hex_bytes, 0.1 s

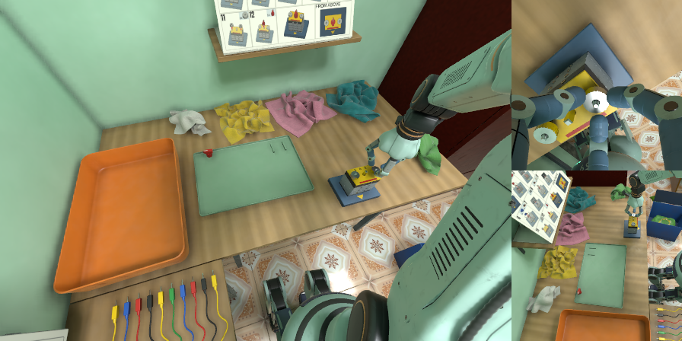R 379 512 363, 0 100 0, 61 0 -80, 23, tips 0 -20 146, 17 9 145, -16 12 146. Base. Camera 633, 0 83 56, 100 0 0

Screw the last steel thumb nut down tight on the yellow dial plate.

8008008007FD800572D158008008008008008007F07F57FB800800800
